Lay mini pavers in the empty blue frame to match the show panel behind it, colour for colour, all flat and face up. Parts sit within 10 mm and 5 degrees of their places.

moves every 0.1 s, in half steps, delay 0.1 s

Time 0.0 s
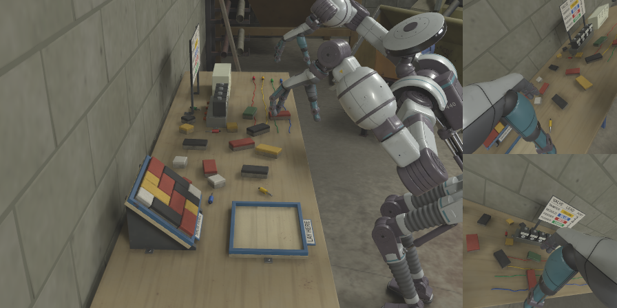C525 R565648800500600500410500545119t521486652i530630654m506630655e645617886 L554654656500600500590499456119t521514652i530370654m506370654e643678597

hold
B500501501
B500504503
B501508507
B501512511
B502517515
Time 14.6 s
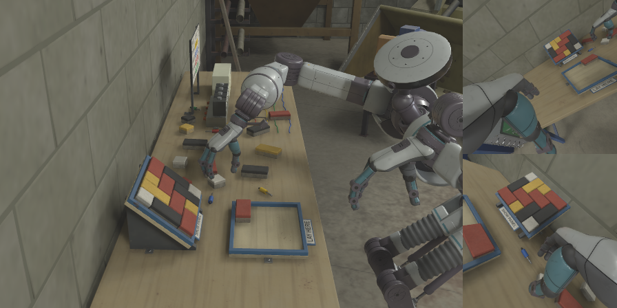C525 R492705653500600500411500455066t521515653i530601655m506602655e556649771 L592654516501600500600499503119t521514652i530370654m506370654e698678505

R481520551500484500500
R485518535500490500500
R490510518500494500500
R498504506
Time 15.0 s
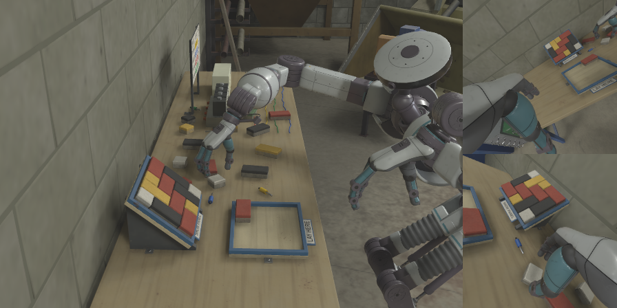C525 R488708663500600500416500445066t521515653i530601655m506602655e560655781 L592654516501600500600499503119t521514652i530370654m506370654e698678505

hold
hold
R501518498t500503500i500498500m500498500
R501536498t500507500i500495500m500495500
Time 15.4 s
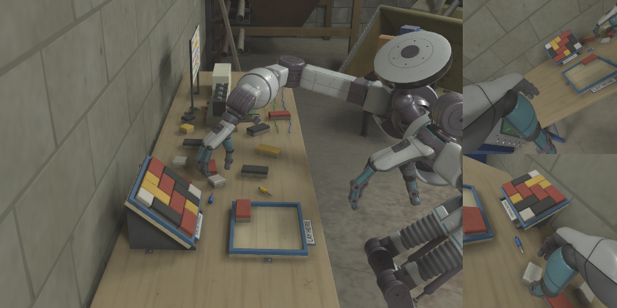C525 R488708663500600500417500445066t521515653i530601655m506602655e560655782 L592654516501600500600499503119t521514652i530370654m506370654e698678505

R500546500m500495500
R500540500i500495500m500495500e498512499
R502526501t500504500i500494500m500495500
R501510498i500494500m500495500
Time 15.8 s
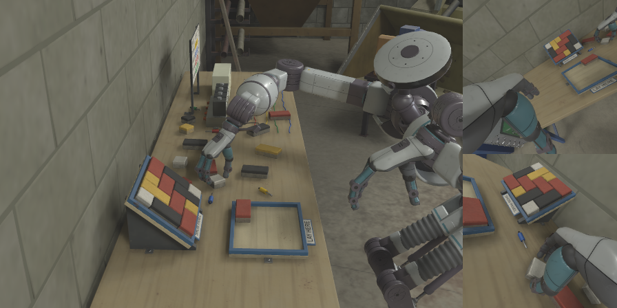C525 R488717663500600500417500445054t521521653i530595655m506596655e560659782 L592654516501600500600499503119t521514652i530370654m506370654e698678505

R500504500t500503500i500493500m500495500
Rt500504500i500493500m500495500
Rt500504500i500498500m500495500
Rt500499500i500500499m500499500
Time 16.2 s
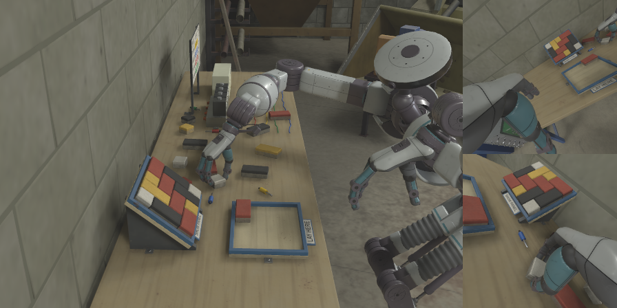C525 R488718663500600500417500445045t521524654i530589655m506590655e560659782 L592654516501600500600499503119t521514652i530370654m506370654e698677505

Rt501508499i500493498m500498499
Rt501516497i500487497m500496498
R500498500t502523495i499484497m500493498
R500488500
R500472500i499484496
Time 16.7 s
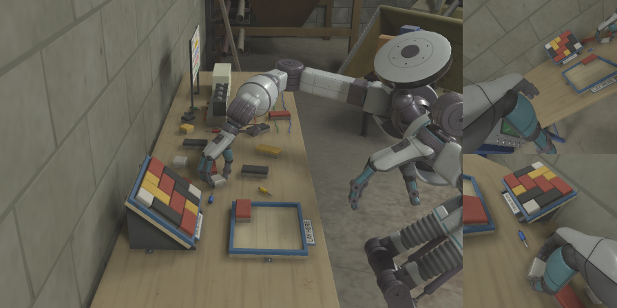C525 R488718663500600500417500445043t521525653i530587655m506589654e560659782 L592654516501600500600499503119t521514652i530370654m506370654e698677505

R501448498i500484496
R507434494500498500500
R532432476500488500500e501466492
R555444456500476500500e500468489
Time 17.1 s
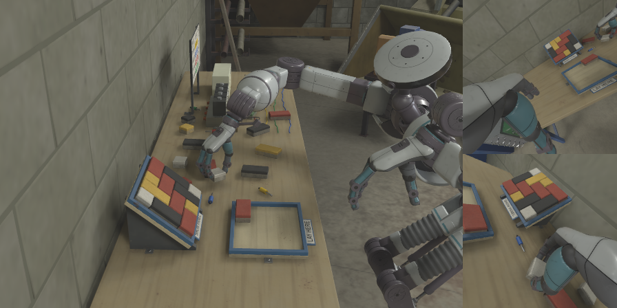C525 R488709663500600499417500444043t521525653i530587655m506589654e560656782 L592654516501600500600499503119t521514652i530370654m506370654e698677505

R576462439500466500500 Le499502502
R585484432500462500500
R590500431501460498500e488506478
R588496431501460498500e487498473
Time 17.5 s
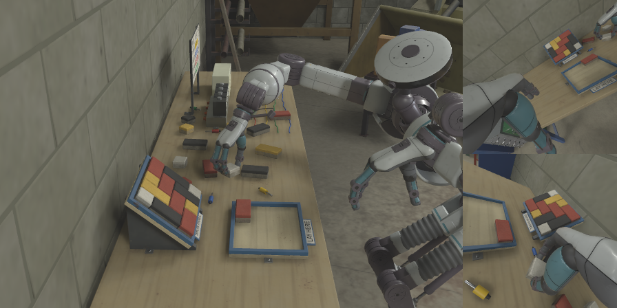C525 R502702652500600500431500428043t521525653i530587655m506589654e559653779 L592655516501600500600499503119t521514652i530370654m506370654e698678505

R590498430501460498500e484500465
R592498430500460500500e483506463
R590498430498462499500e482510460
R589500429499462497500e480510450
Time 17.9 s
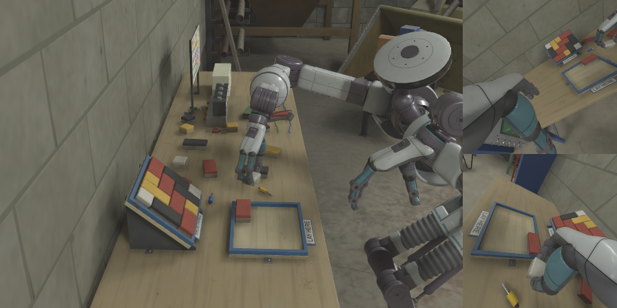C525 R521701637499600501454500411043t521525653i530587655m506589654e556653772 L592654516501600500600499503119t521514652i530370654m506370654e698678505

R586504430501462498500e480510450
R584504433500462500500e480510444
R574506442498466499500e483514452
R561508452499472497500e486516457
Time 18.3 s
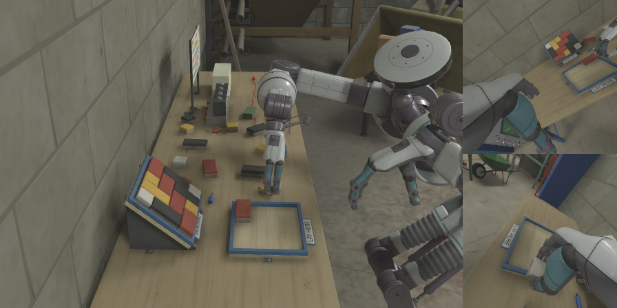C525 R539702623499600500480500402043t521525653i530587655m506589654e552654762 L592654516501600500600499503119t521514652i530370654m506370654e698677505

R544508467499480497500e490512468
R532510476500488500500
R516504487500494500500
hold
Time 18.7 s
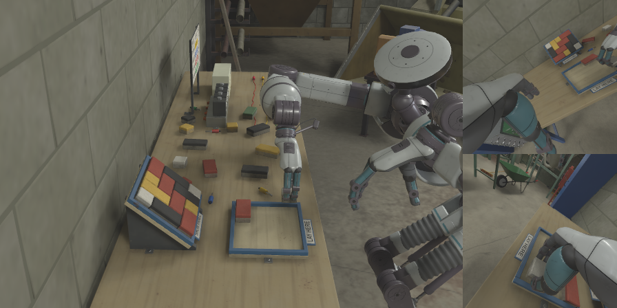C525 R549704615500600500495500400043t521525653i530587655m506589654e550657754 L592654516501600500600499503119t521514652i530370654m506370654e698678505

hold
hold
R498508499
R496516498
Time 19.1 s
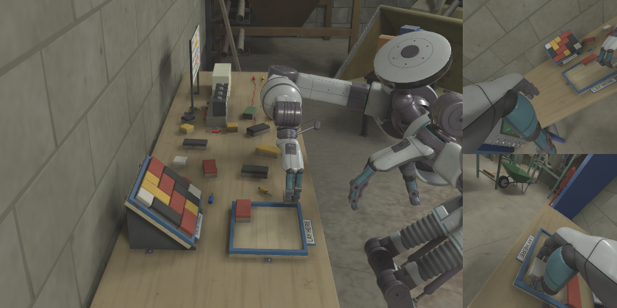C525 R550704615500600500496500400043t521525653i530587655m506589654e549657754 L592654516501600500600499503119t521514652i530370654m506370654e698678505

R496520498
R498520499
R500524500
R502528501
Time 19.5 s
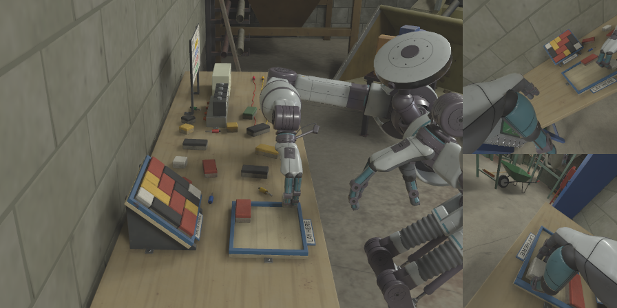C525 R549708614500600500496500400043t521525653i530587655m506589654e549660753 L592654516501600500600499503119t521514652i530370654m506370654e698678505

R502528501
R500526500e499512502
R500516500e500504504
Re500500500
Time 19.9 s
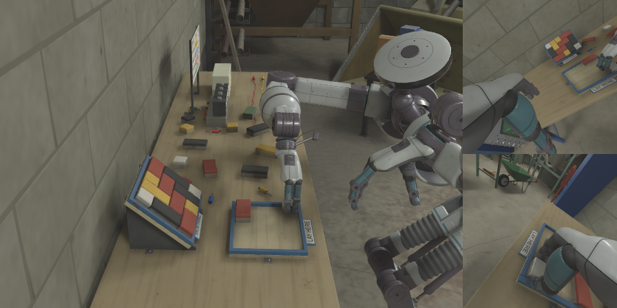C525 R549714614500600500496500400043t521525653i530587655m506589654e549663753 L592654516501600500600499503119t521514652i530370654m506370654e698678505

hold
hold
Rt501516497i500488497m500495498
R500502500t500505499i500496499m500498499
R500500500t500499500i500501500m500501500
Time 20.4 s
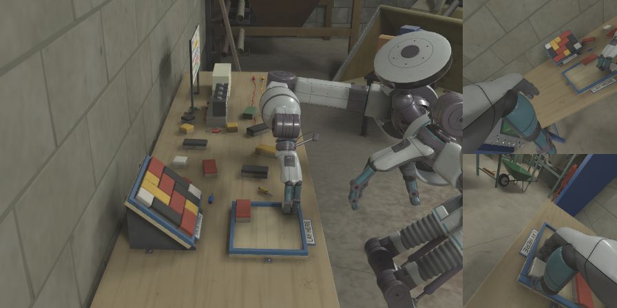C525 R549714614500600501496501400043t521525653i530588655m506589654e549663753 L592654516501600500600499503119t521514652i530370654m506370654e698678505

R500498500
R499486502i500501500m500501500
R499474502t500500499i500501500m500501500
R495456511t500498500i500503500m500503500
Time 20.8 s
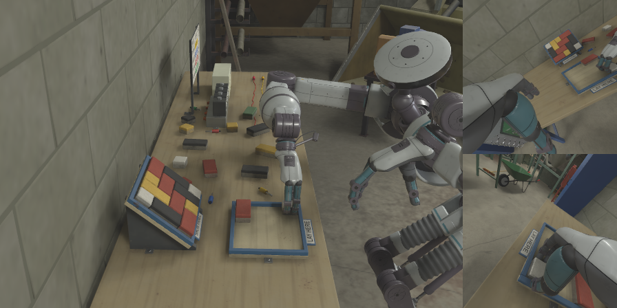C525 R549714614500600500496500400047t521523653i530589655m506590654e549663753 L592654516501600500600499503119t521514652i530370654m506370654e698678505

R491448527500502500500t500494500i500508500m500507500e509474530
R478456558t500491501i500510500m500510500e517478557
R467474588500504500500t500493500i500509500e525496584
R460490607500506500500i500505500e532506598
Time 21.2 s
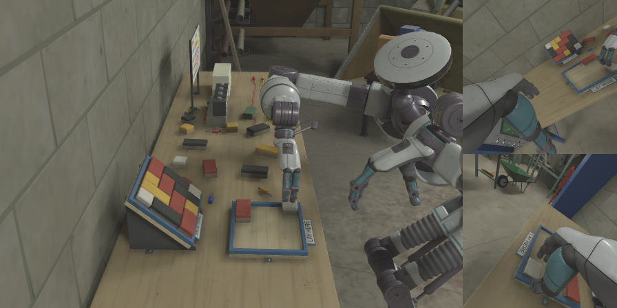C525 R547705620500600500495500400058t521518653i530597655m506597654e551658759 L592654516501600500600499503119t521514652i530370654m506370654e698678505

R457498612501506498500t500499500e536514595
R458500610501506498500e540514595
R459500608501506498500e543516590
R458500610500506500500e547512585
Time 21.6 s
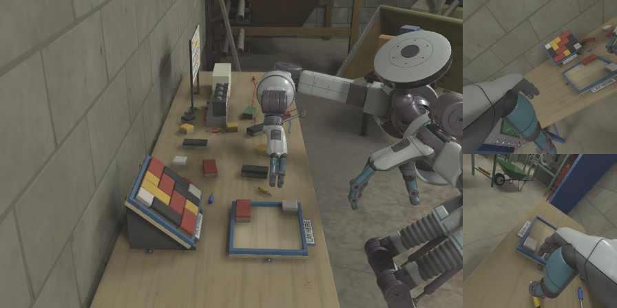C525 R539703643500600499491499400066t521514653i530601655m505601654e558661779 L592654516501600500600499503119t521514652i530370654m506370654e698677505

R455502611502506501500
R458506610503506499500
R460510605503506499500e549516570
R464514591e544512560
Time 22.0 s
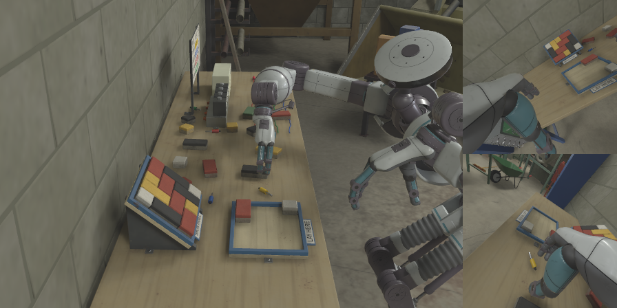C525 R530704665500600499487499401066t521514653i530601655m505601654e568664797 L592654516501600500600499503119t521514652i530370654m506370654e699677505

R471518575502504501500e534512543
R479520554e524514530
R486518538501502498500e517510520
R492510518
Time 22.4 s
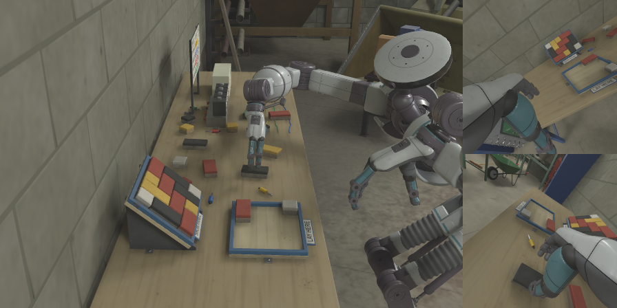C525 R524707682500600500484500401066t521514653i530601655m505601654e576667807 L592654516501600500600499503119t521514652i530370654m506370654e698678505

hold
hold
hold
R501516498t500502500i500498500m500498500
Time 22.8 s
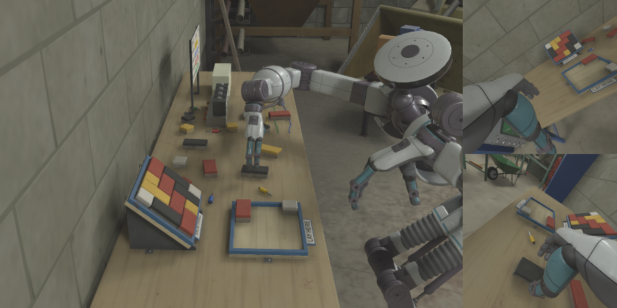C525 R523708684501600500484500401066t521514653i530601655m505601654e577668808 L592654516501600500600499503119t521514652i530370654m506370654e698677505

R501534498t500506500i500495500m500495500
R501544498
R500538500t500505500i500495500m500495500
R502524501t500504500i500495500m500495500
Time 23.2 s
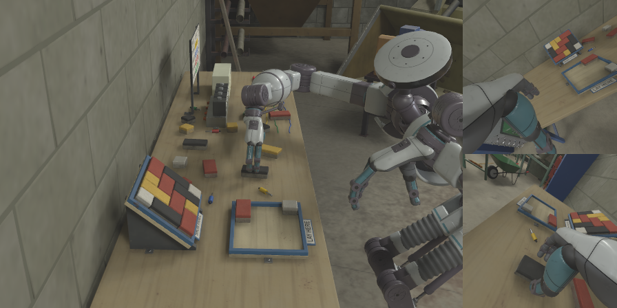C525 R523714684501600500484500401058t521519653i530597655m506597654e577671808 L592654516501600500600499503119t521514652i530370654m506370654e698677505

R502512501t500504500i500494500m500495500
Rt500504500i500494500m500495500
Rt500504500i500494500m500495500
Rt500504500i500499500m501500500
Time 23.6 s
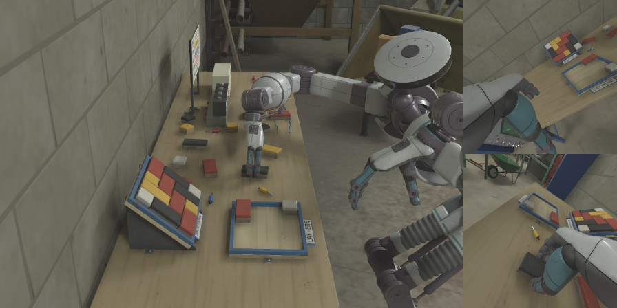C525 R523717684501600500484500401048t521523653i530591655m506591655e577673808 L592654516501600500600499503119t521514652i530370654m506370654e698677505

R500500500t500504499i500497499m500499499
Rt501512498i500492498m500497499
Rt502519496i499487497m500493498
R500498500t502520496i499486497m500493498
R500486500t502521495i499485497m500492498
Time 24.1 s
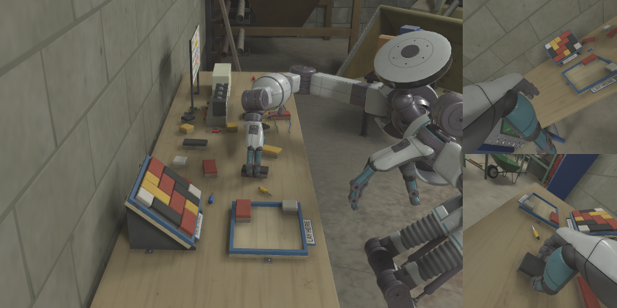C525 R523717684501600500484500401043t521526653i530589654m506589654e577673808 L592654516501600500600499503119t521514652i530370654m506370654e698677505

R500470500
R500446496e497470497
R501428487
R505430457501498503500
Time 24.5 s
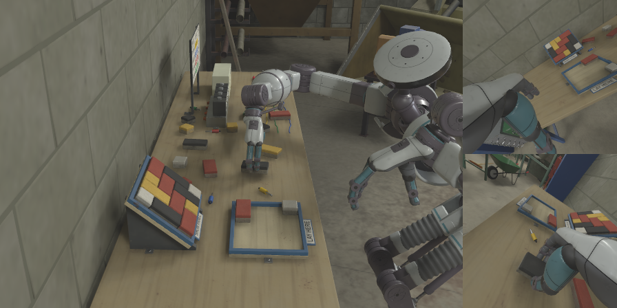C525 R523709683501600500484500401043t522526653i529588655m505589654e576668807 L592654516501600500600499503119t521514652i530370654m506370654e698677505

R508446423500496500500e457470447
R510470398500494500500e444476427
R511486387500494500500e443482420
R512494384500494500500e443488413
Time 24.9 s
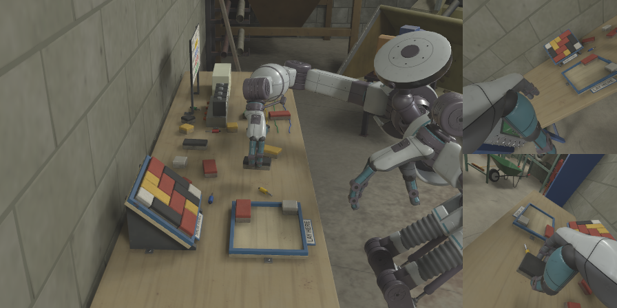C525 R525702667501600500487500401043t522526653i529588655m505589654e569664798 L592654516501600500600499503119t521514652i530370654m506370654e698677505

R514494384499494502500e447484408
R514496384499494502500e452488408
R513496386499494502500e455490405
R512500388499494502500t500521496e459492400
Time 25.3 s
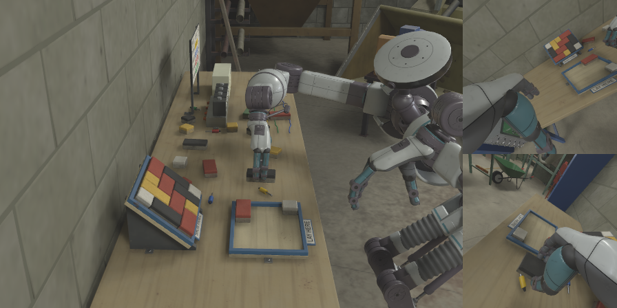C525 R527702643501600500491501400043t522526653i529588655m505589654e558661779 L592654516501600500600499503119t521514652i530370654m506370654e698677505

R511500392499494502500e466494405
R510502404e473498415
R509508421497496501500e480498429
R507508442497496501500
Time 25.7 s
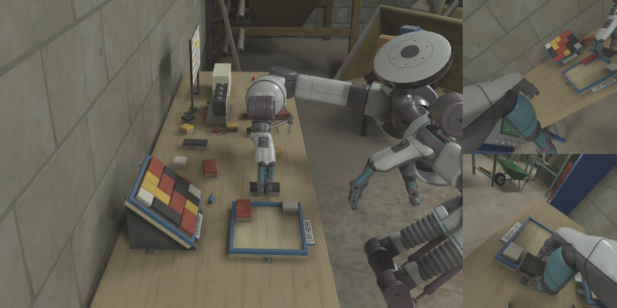C525 R529703622500600501495501400043t521526653i529588655m505589654e551660759 L592655516501600500600499503119t521514652i530370654m506370654e698678505

R506506461
R503502482
hold
hold
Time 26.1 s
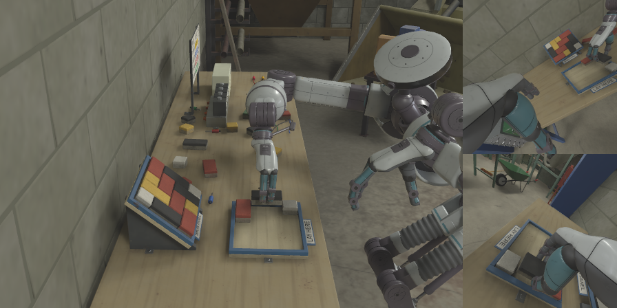C525 R530705615500600500496500400043t521526653i529588655m505589654e549661751 L592654516501600500600499503119t521514652i530370654m506370654e698677505

hold
R500496500
hold
R502498501
R504502502500498500500
R504508502501498498500
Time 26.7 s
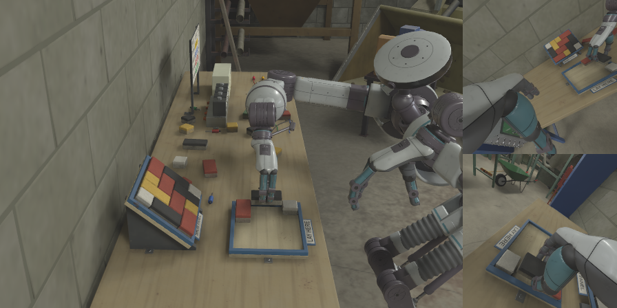C525 R530705615500600500496500400043t521526653i529588655m505589654e549661751 L592654516501600500600499503119t521514652i530370654m506370654e698677505

R502512501
R500516500
R500522500
R502526501e500510504
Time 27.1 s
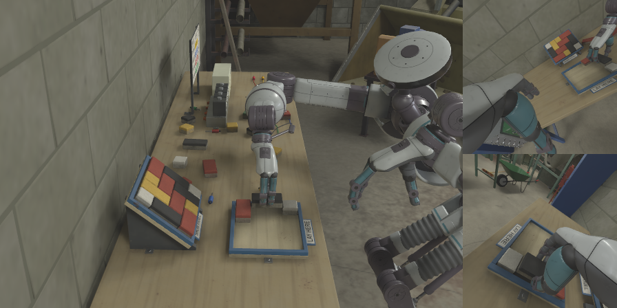C525 R530709615501600500497500400043t521526653i529588655m505589654e548664751 L592654516501600500600499503119t521514652i530370654m506370654e698677505

R502526501e500510504
R500518500e500508504
Re500504500
hold
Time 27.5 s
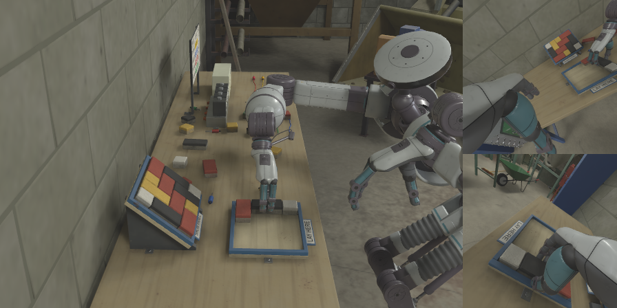C525 R530714615501600500497500400043t521526653i529588655m505589654e548666752 L592654516501600500600499503119t521514652i530370654m506370654e698678505

hold
R502498501
hold
R500500500t502516497i500490498m500495499
Rt500506499i500496499m500498499
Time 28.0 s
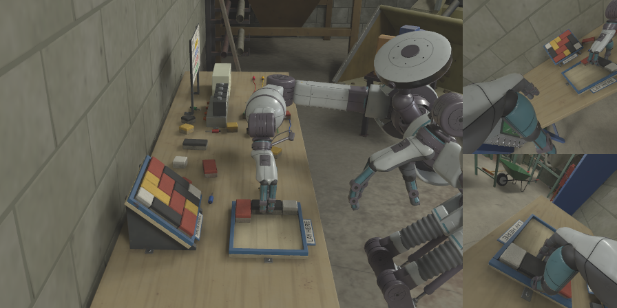C525 R530714615501600500497500400043t521525653i529588655m505589654e548666752 L592654516501600500600499503119t521514652i530370654m506370654e699677505

Rt500499500i500501500m500501500
R500498500
R500496500i500501500m500501500
R500486500t500499500i500501500m500501500
R499476502t500498500i500503500m500503500
R496460509t500494500i500507500m500507500
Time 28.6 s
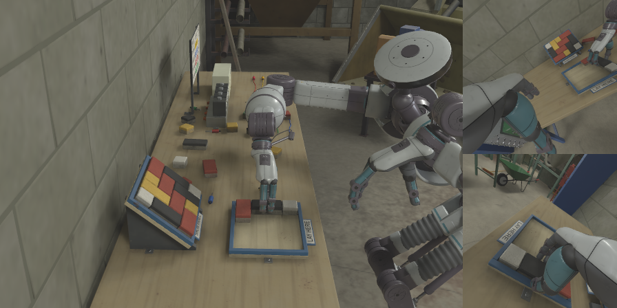C525 R530713615501600500497500400047t521523653i529590655m505590654e548666752 L592654516501600500600499503119t521514652i530370654m506370654e699677505

R490452524500502500500t500492500i500510500m500509500e506472518
R476458551500506500500t501493500i500508500m500508500e513476547
R462474580500508500500t501496500e519490569
R453490597500510500500e523504579
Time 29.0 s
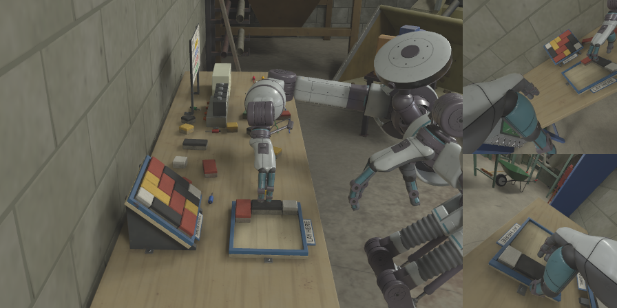C525 R528705620500600500495500400063t521516653i530600655m505599654e550661756 L592654516501600500600499503119t521514652i530370654m506370654e698678505

R450498603500512500500e527506581
R452500604500512500500e529508580
R452500604501510498500e530506573
R450500603501510498500
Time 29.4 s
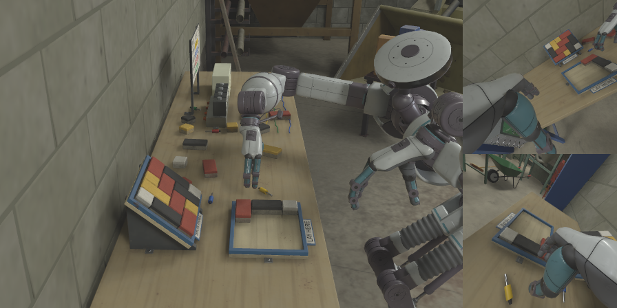C525 R518703641500600499488499401066t521515653i530601655m505601654e555662773 L592654516501600500600499503119t521514652i530370654m506370654e699677505

R450500603502510501500
R450500603502510501500e533506561
R451498601502512501500e535502560
R453500602500512500500e532504553
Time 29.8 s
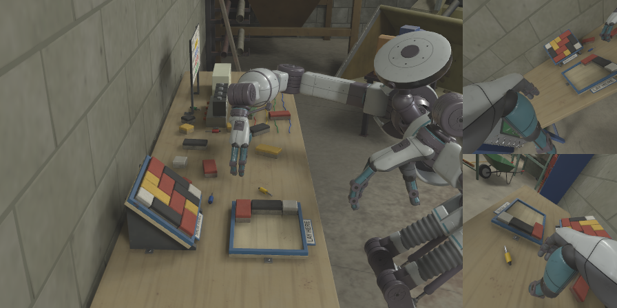C525 R508703662500600500481500402066t521515653i530601655m505601654e562664787 L592654516501600500600499503119t521514652i530370654m506370654e698678505

R452500604500510500500e533508551
R450502603501510498500e534506549
R450500603502512501500
R450502603502512501500
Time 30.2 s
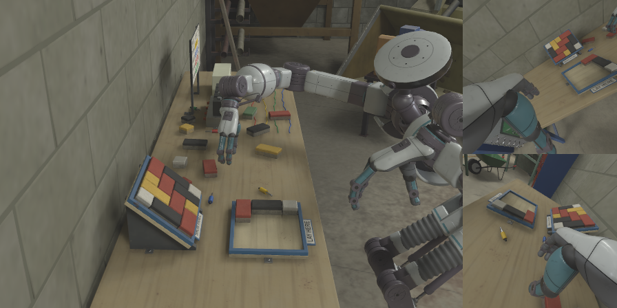C525 R498703683501600499473499404066t521515653i530601655m505601654e569666798 L592654516501600500600499503119t521514652i530370654m506370654e698678505

R452498604502510501500e530502537
R453500602502510501500e526500531
R451498601502512501500e525500528
R450502603500512500500e520504524
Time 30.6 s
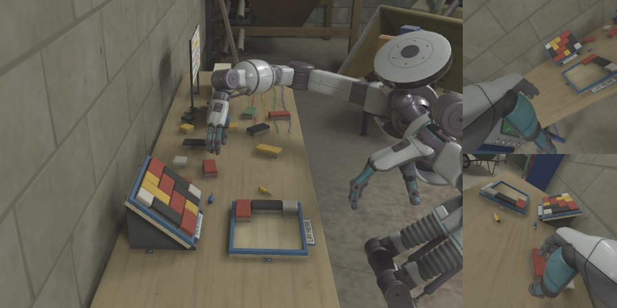C525 R487703707500600500465500406066t521515653i530601655m505601654e576667807 L592654516501600500600499503119t521514652i530370654m506370654e699677505

R450500603500510500500e519504521
R452500604502510501500e516502518
R453498602502510501500e509500510
R452498604502512501500e506500507
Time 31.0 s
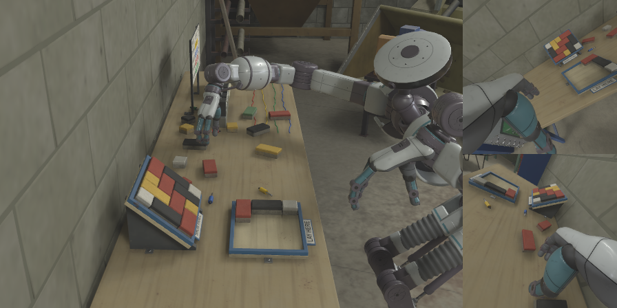C525 R477703729500600500458500409066t521515653i530601655m505601654e579668810 L592654516501600500600499503119t521514652i530370654m506370654e698678505

R450498603502512501500e503502503
R452502604502512501500e503498503
R451504601502510501500e497498497
R451500601502510501500e492496492
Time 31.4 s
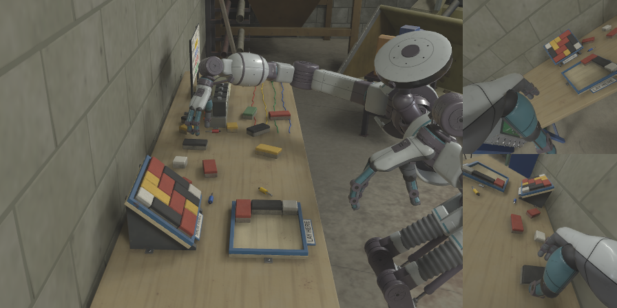C525 R468703747500600500451500413066t521515653i530601655m505601654e580668811 L592654516501600500600499503119t521514652i530370654m506370654e699677505

R453502602502512501500e489500489
R453506602502512501500e483496484
R453506595502510501500
R460514581502508501500
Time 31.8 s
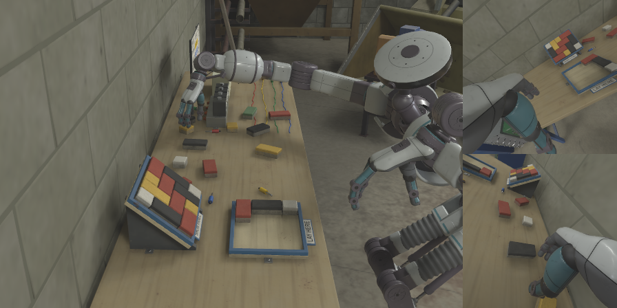C525 R458703769500600499445500417066t521515653i530601655m505601654e578668809 L592654516501600500600499503119t521514652i530370654m506370654e698677505

R468516567502508501500
R475518548502506501500
R483516534
R491510516502502501500
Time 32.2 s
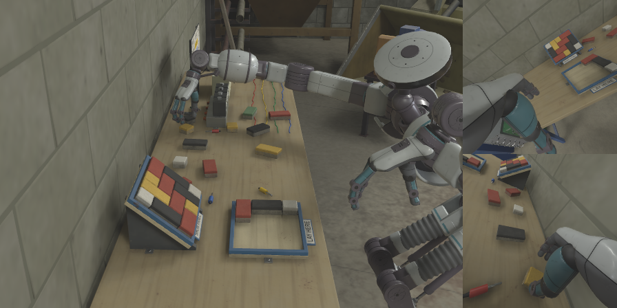C525 R451707783500600499440499420066t521515653i530601655m505601654e573668804 L592654516501600500600499503119t521514652i530370654m506370654e698678505

hold
hold
hold
R500518500t500503500i500498500m501499500
